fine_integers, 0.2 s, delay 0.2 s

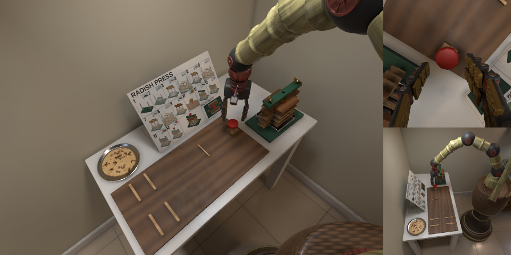R 640 207 125, 2 1 -100, 26 97 1, 63. Camera 47 335 801, 62 6 -78, -1 -100 -8
63998,20704,12522,4112,31002,147,6344

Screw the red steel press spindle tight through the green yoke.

63898,20833,9262,4055,30764,59,6344
